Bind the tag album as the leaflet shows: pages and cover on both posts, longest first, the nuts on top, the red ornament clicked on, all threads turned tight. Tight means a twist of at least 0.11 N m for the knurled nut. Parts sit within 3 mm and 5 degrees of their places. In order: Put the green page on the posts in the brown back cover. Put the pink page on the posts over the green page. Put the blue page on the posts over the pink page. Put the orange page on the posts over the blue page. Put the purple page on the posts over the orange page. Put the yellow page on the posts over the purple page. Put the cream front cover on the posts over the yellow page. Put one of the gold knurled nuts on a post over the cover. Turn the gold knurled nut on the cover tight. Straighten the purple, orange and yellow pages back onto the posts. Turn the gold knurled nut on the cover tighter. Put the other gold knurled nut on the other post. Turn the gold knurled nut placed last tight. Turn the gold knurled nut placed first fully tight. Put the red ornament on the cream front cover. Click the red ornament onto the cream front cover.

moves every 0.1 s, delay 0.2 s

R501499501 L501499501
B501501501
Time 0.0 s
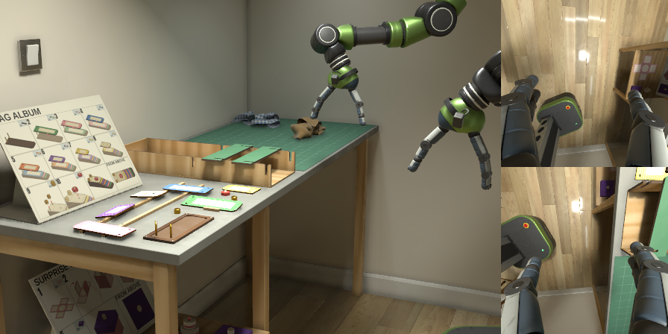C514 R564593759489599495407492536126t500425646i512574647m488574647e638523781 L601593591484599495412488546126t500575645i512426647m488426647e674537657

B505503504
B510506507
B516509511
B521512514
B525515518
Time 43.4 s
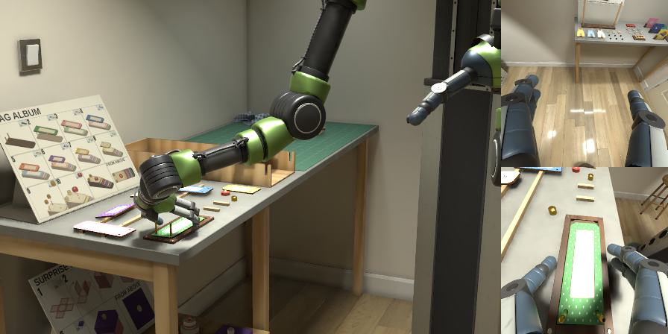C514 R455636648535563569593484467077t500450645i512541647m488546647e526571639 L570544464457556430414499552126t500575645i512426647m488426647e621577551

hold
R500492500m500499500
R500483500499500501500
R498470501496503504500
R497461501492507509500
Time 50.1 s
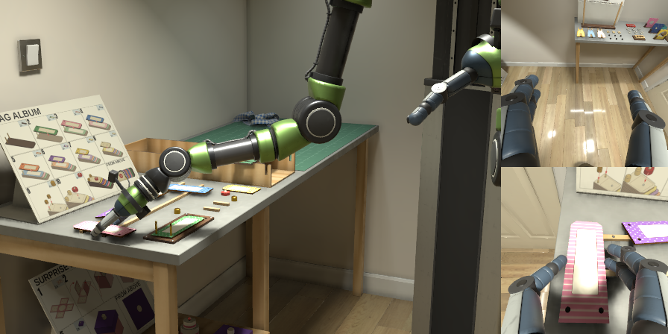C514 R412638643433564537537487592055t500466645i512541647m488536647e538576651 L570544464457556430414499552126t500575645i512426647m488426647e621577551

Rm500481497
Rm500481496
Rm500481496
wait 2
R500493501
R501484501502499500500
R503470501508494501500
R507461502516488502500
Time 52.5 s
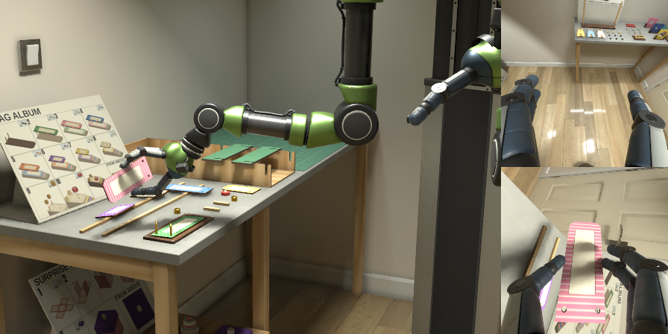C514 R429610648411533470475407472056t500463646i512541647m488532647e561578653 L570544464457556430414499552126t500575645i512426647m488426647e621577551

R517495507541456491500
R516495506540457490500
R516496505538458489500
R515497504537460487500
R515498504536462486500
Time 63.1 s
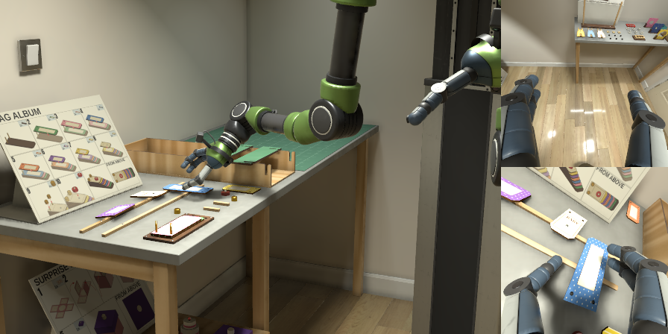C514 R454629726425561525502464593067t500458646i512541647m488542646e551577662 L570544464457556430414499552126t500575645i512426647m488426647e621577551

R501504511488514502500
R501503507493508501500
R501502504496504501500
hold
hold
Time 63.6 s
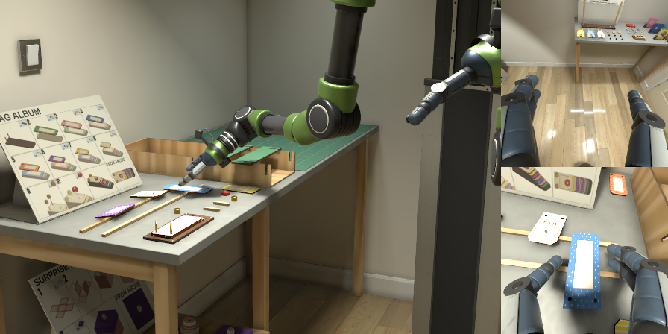C514 R455631732430565530526485595067t500458646i512541647m488542646e550577664 L570544464457556430414499552126t500575645i512426647m488426647e621577551

hold
R499505501500501501500
R498511502
R497515502500501501500
R496515503
R496514502
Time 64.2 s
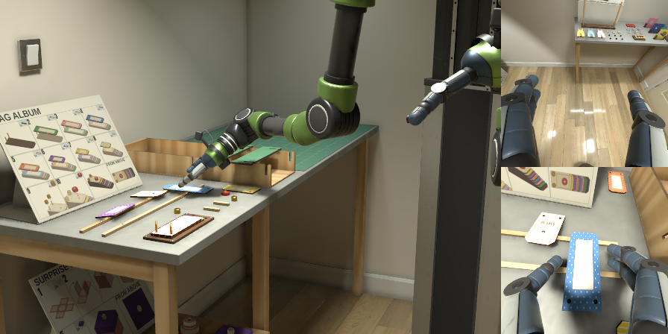C514 R454633732430565530528486595067t500458646i512541647m488542646e549577665 L570544464457556430414499552126t500575645i512426647m488426647e621577551

R497512502
R498509502
hold
hold
Rt500501500
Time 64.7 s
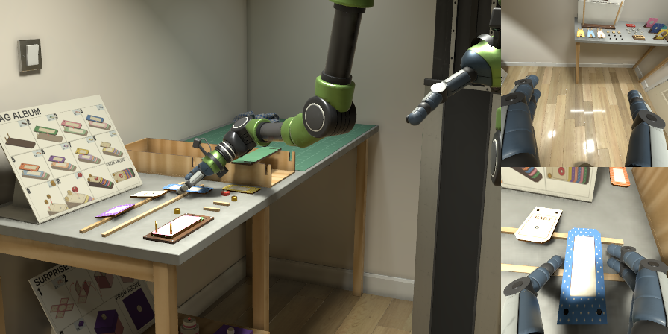C514 R452638733430564531528486595066t500458646i512541647m488542646e547576667 L570544464457556430414499552126t500575645i512426647m488426647e621577551

hold
hold
Rt500507500m500490500
Rt500514499
Rm500491500
R501501500m500495500
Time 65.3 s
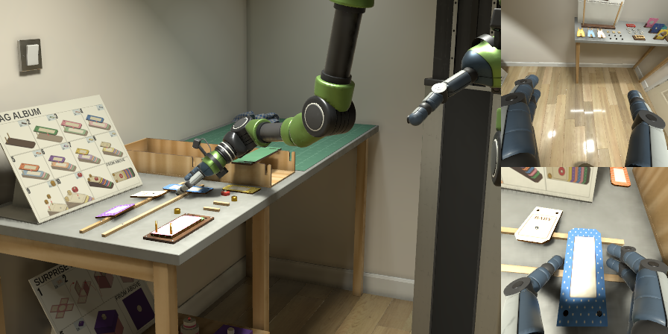C514 R452638733429564530528486595062t500460646i512541647m488538647e547576668 L570544464457556430414499552126t500575645i512426647m488426647e621577551

Rm500491499
Rm500486498
Rm500483497
Rm500482497
Rm500481496
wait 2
R501493499
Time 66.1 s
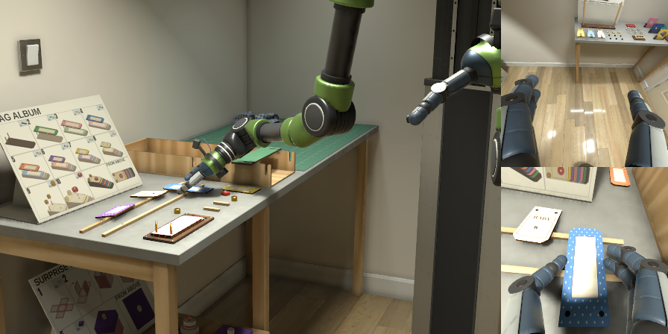C514 R452638734430564531528486595055t500465645i512541647m488534647e547576668 L570544464457556430414499552126t500575645i512426647m488426647e621577551

R501486497502497500500
R501479492509490499500
R502477486517480499500
R503478480526470499500
R504480474531461499500
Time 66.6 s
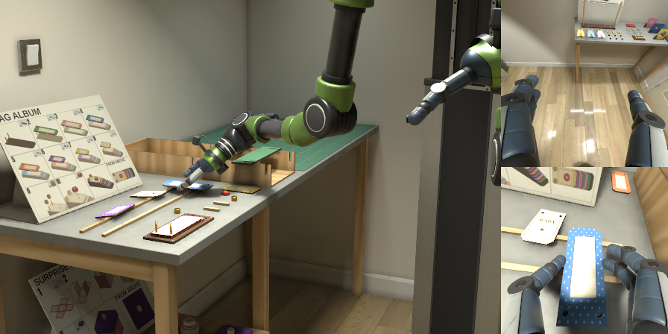C514 R452634732428563530523481596056t500464646i512541647m488533647e548576666 L570544464457556430414499552126t500575645i512426647m488426647e621577551

R504484471534456499500
R504487471534453499500
R504489471533451499500
R504491470532449499500
R504491470530448499500
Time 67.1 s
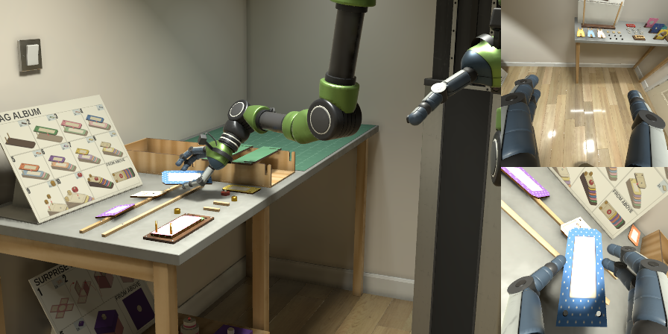C514 R453627721417554512473442577056t500464646i512541647m488533647e550577663 L570544464457556430414499552126t500575645i512426647m488426647e621577551

R504493471528448499500
R503493471527447499500
R502494471526446499500
R501493471525446498500
R501494470524445497500
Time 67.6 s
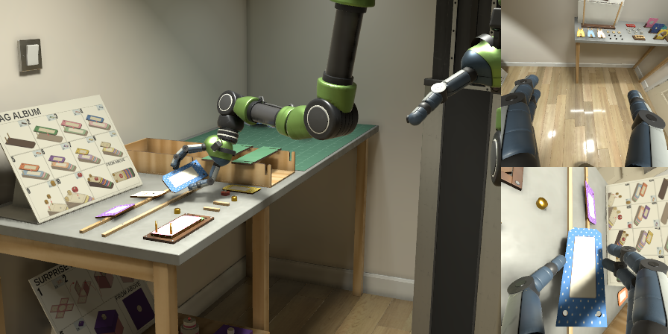C514 R454624709422558475438422514056t500464646i512541647m488533647e548577664 L570544464457556430414499552126t500575645i512426647m488426647e621577551

R501494470524445496500
R501495470523445495500
R501495469522446494500
R500496469521447493500
R500496470521449492500
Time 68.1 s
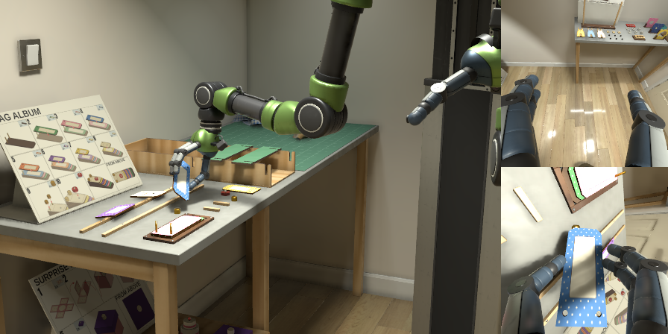C514 R455623696456574449452432444056t500464646i512541647m488533647e542576665 L570544464457556430414499552126t500575645i512426647m488426647e621577551

R500497470520450491500
R500497470520452490500
R500497470520453489500
R501498470520454489500
R501499469520455488500
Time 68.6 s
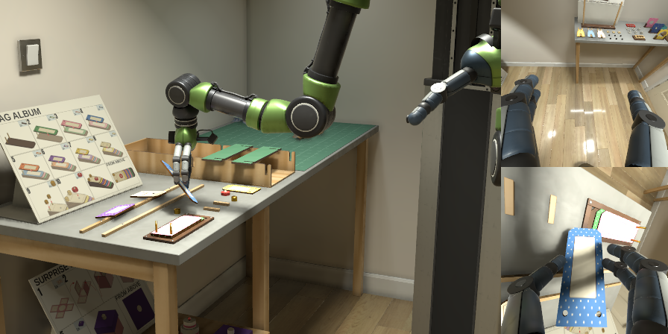C514 R455622684500590457499457410056t500464646i512541647m488533647e536575662 L570544464457556430414499552126t500575645i512426647m488426647e621577551

R501499470520457488500
R501500470520459487500
R501501470520461487500
R501502470521462486500
R502502471521463486500
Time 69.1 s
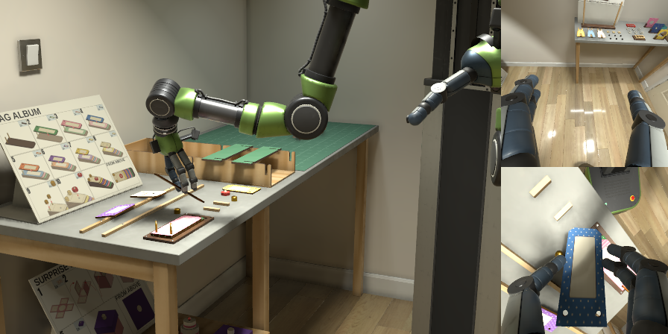C514 R456622673532594495549478415056t500464646i512541647m488533647e533574656 L570544464457556430414499552126t500575645i512426647m488426647e621577551

R502503471522464486500
R503505471522466486500
R503506472522468486500
R503507475521472488500
R502508479518477490500
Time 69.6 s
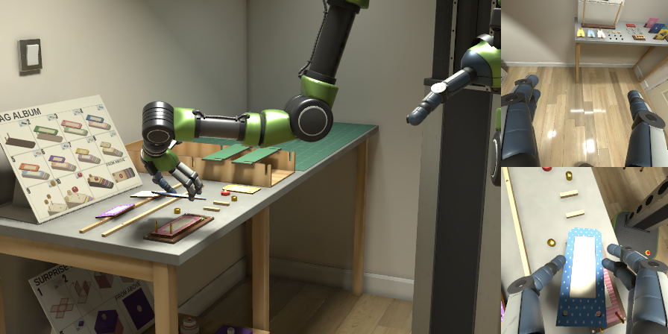C514 R457624662541581541582487444056t500464646i512541647m488533647e533574649 L570544464457556430414499552126t500575645i512426647m488426647e621577551

R501510482513483493500
R499511485508489495500
R499510489
R498507492
hold
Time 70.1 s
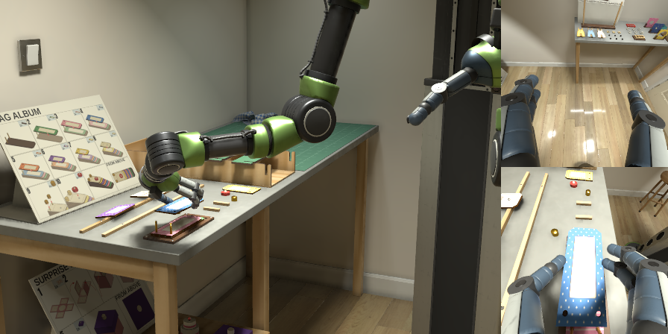C514 R457627654536565567593486465056t500464646i512541647m488533647e532574643 L570544464457556430414499552126t500575645i512426647m488426647e621577551

R499501498500500500500
hold
hold
hold
hold
hold
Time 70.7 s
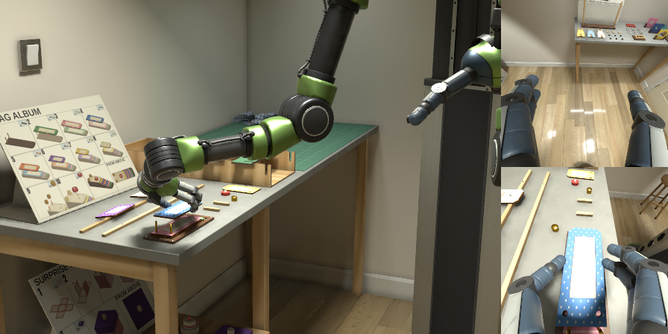C514 R456628653535564568593485465056t500464646i512541647m488533647e531573642 L570544464457556430414499552126t500575645i512426647m488426647e621577551

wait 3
R500500495500499500500
R498501490
R497501487499498500500
R497501487
R498501491
R498501494499499501500
hold
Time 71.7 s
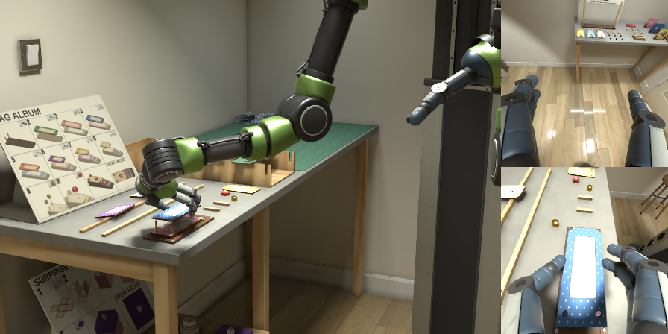C514 R456629649534564568593485467056t500464646i512541647m488533647e530573641 L570544464457556430414499552126t500575645i512426647m488426647e621577551

R500501499
R501502500
R501504501500500500500
R501505501
R500505501
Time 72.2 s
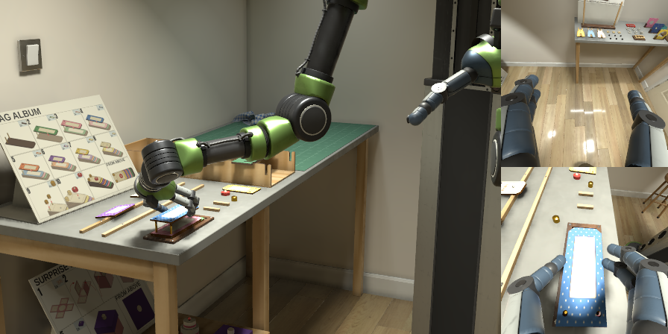C514 R455629648533565568594486468056t500464646i512541647m488533647e529572640 L570544464457556430414499552126t500575645i512426647m488426647e621577551

hold
hold
hold
hold
R501505500
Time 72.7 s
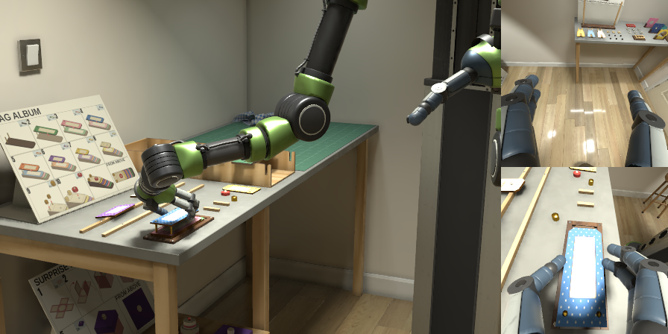C514 R455631648534565568594485468056t500464646i512541647m488533647e529572640 L570544464457556430414499552126t500575645i512426647m488426647e621577551

R501510500
R501514500
R501514501
R501510501
R501506501
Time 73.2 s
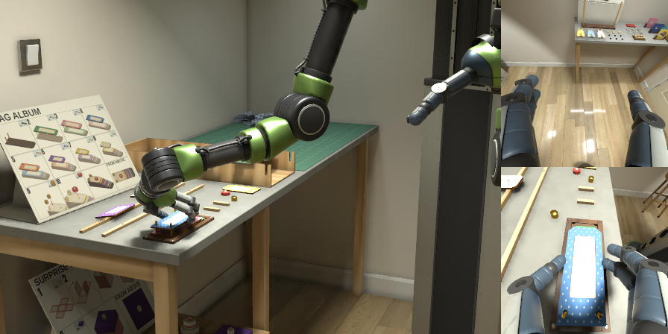C514 R455634648534565568594485468056t500464646i512541647m488533647e528572640 L570544464457556430414499552126t500575645i512426647m488426647e621577551

hold
hold
hold
hold
Rt500491500m500513500
Rt500487500m500517500
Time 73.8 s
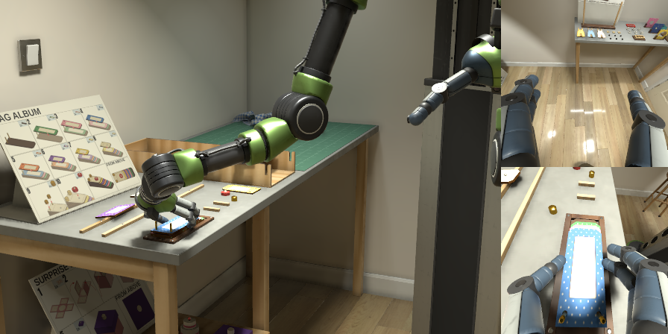C514 R455636648533565568594486468056t500464646i512541647m488533647e528572639 L570544464457556430414499552126t500575645i512426647m488426647e621577551

Rt500483499m500518500
Rt500483498m500509499
Rt500499500m500497500
Rt500507501m500493500
Rt500511501m500493500
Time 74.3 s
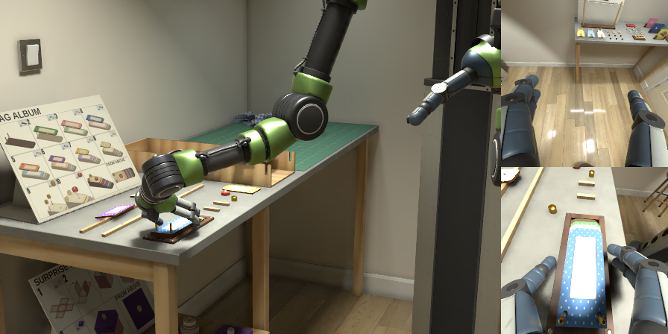C514 R455637648533565568594486468081t500447645i512541647m488549646e528572639 L570544464457557430414499552126t500575645i512426647m488426647e621577551

hold
hold
hold
R500496501t500503493i500498493m500497493
R500492501
R501486500t500503493i500498493m500498493
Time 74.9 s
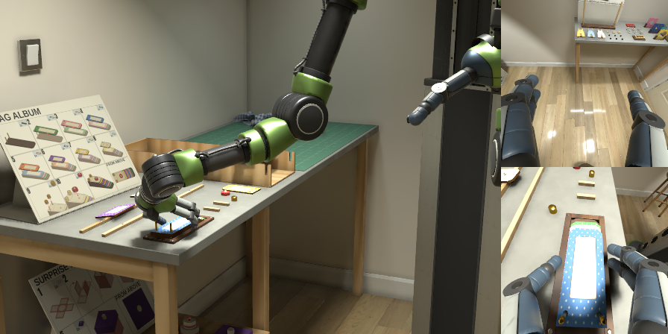C514 R455637648533565568594486468067t500457645i512541647m488542646e528572639 L570544464457556430414499552126t500575645i512426647m488426647e621577551

R501481500t500501498i500501500m500501500
R501473500t500506499i500496499m500496499
R501468501t500502497i500498497m500498497
R501468501t500505499i500496499m500495499
R501474501t500509497i500493498m500493498
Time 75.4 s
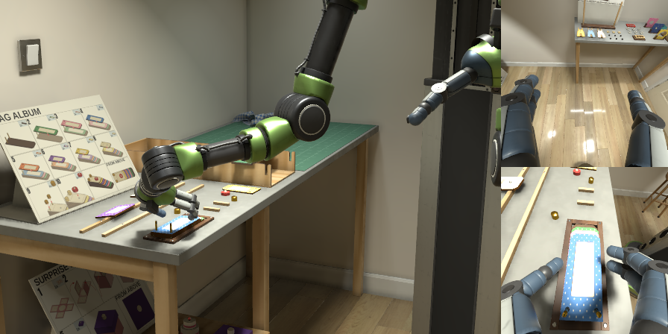C514 R455631648533565568594486468060t500462638i512538640m488538640e529572640 L570544464457556430414499552126t500575645i512426647m488426647e621577551

R501483501t500498499i500501499m500501499
hold
hold
hold
hold
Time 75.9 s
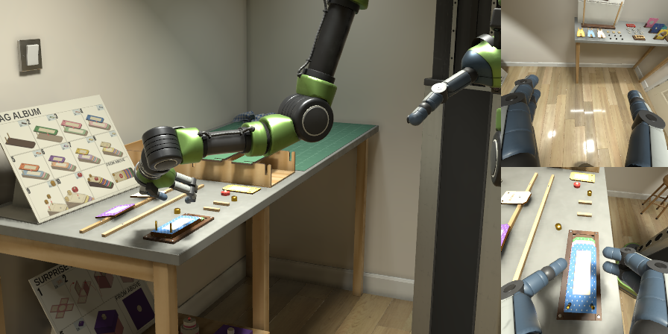C514 R455622648533565568594486468052t500465636i512534637m488534637e531573641 L570544464457556430414499552126t500575645i512426647m488426647e621577551

hold
B496495502
B490485506
B484475510
B478466513
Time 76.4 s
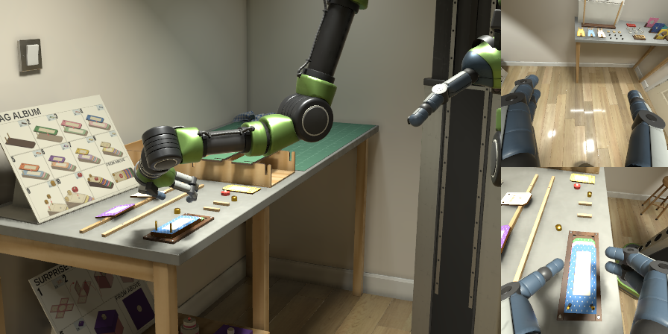C514 R455622648533565569594486468057t500462636i512536637m488536637e531573642 L571545465457557430414499551126t500575645i512426647m488426647e621577552

B473459515
R500500503 B469453518
B467449520
B466447521
B466448520
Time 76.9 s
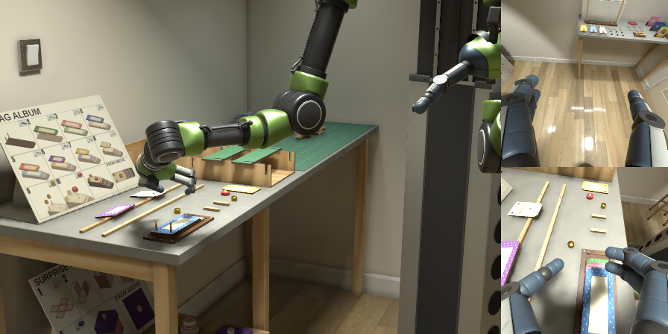C514 R452622666529565570595486474057t500462636i512536637m488536637e528573661 L578544490461556427411499546126t500575645i512426647m488426647e623577576

B467450519
B470455517
B475461515
B480469512
B486478509
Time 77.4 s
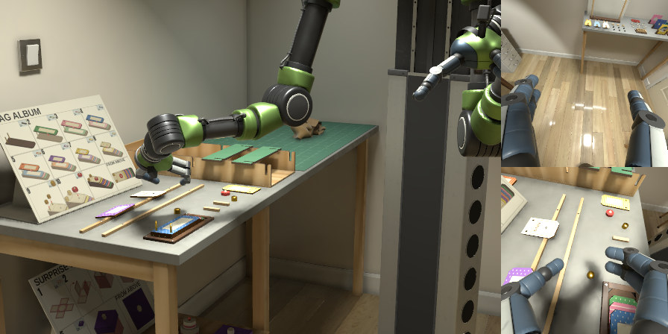C514 R446622687524565572597485481057t500462636i512536637m488536637e523573688 L585544521467556424408499540126t500575645i512426647m488426647e624577611

B493489505
hold
hold
hold
hold
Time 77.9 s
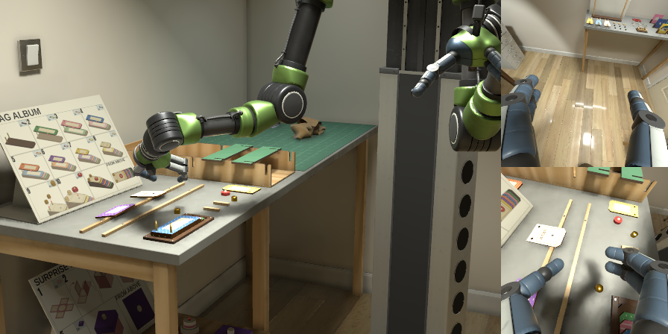C514 R444622693522565572597485483057t500462636i512536637m488536637e520573697 L587544530468556424407499537126t500575645i512426647m488426647e623577623

hold
hold
hold
hold
hold
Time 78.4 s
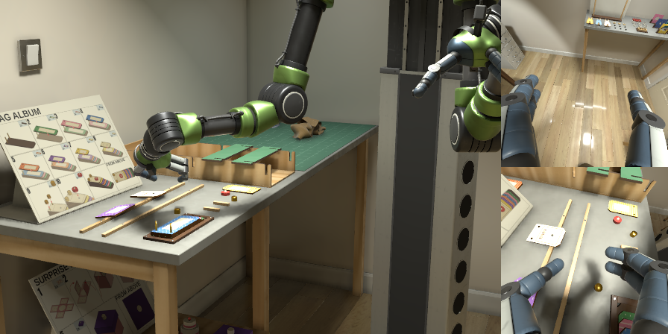C514 R444622693522565572597485483057t500462636i512536637m488536637e520573697 L587544530468556424407499538126t500575645i512426647m488426647e623577623

hold
hold
hold
R498500506498503505500t500491510i500505508m500505508
R496500511496506511500t500483510i500513509m500513509
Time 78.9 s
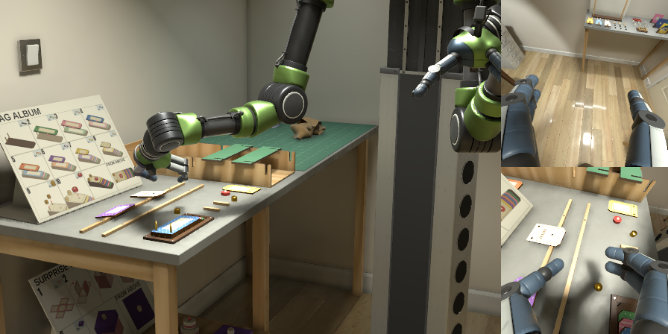C514 R444622692522565573597486483057t500462636i512536637m488536637e520573697 L587544529468556424407499538126t500575645i512426647m488426647e623577623

R494499519492511519500t500480508i500519508m500519508
R492499526490515526500t500484502i500515503
R489498534487522535500i500512501m500512501
R488498539484528542500i500507500m500507500
R487497542481531546500
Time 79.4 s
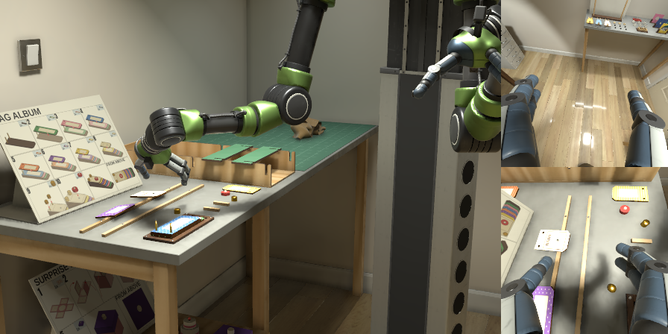C514 R442622698516575564596504471097t500441645i512555646m488555646e523574701 L587544529468557424407499538126t500575645i512426647m488426647e623577623

R486497543479533547500
R485497543477533547500
R484498543474534546500
R484498543472534545500
R484498543469534543500
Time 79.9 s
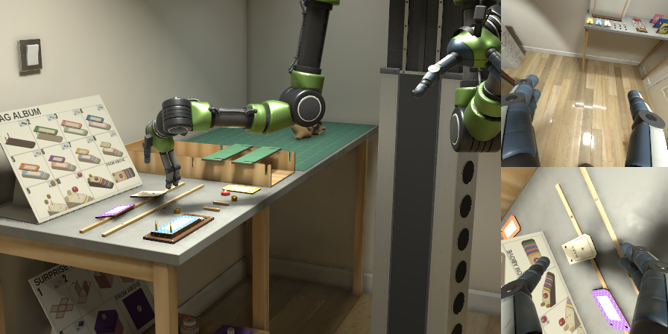C514 R435622715482591536552540425104t500439645i512560647m488560646e536577711 L587544529468556424407499538126t500575645i512426647m488426647e623577623

R486498542467534541500
R487498541464533539500
R488497540462533537500
R488497540460533536500
R489496540459534534500
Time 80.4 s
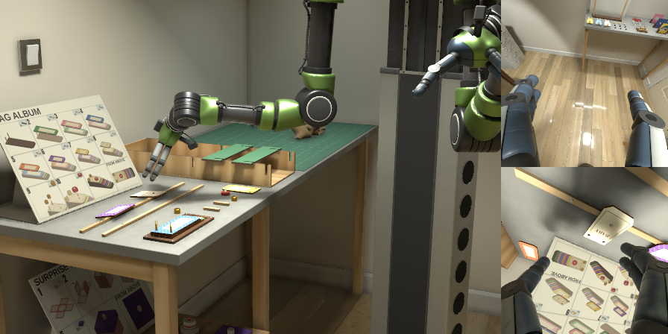C514 R429622730447583514498516401104t500439645i512560647m488560646e543578714 L587544529468556424407499538126t500575645i512426647m488426647e623577623

R489495541457534532500
R488494542456533530500
R487494543455533529500
R485494545454532528500
R483495547453532527500
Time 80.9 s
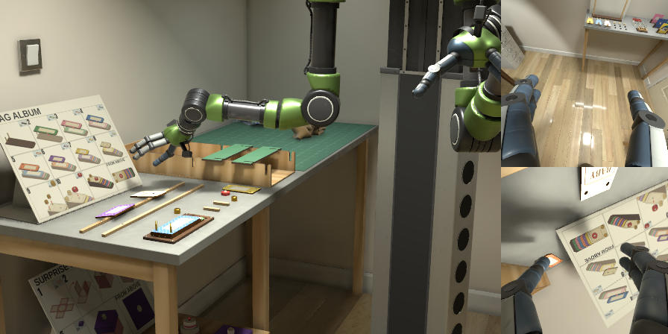C514 R423620745418556504462451422104t500439645i512560647m488560646e547578714 L587544529468556424407499538126t500575645i512426647m488426647e623577623

R480496548453531525500
R478499547454529522500
R474502546453528519500
R471506542453527517500
R470508535456525513500
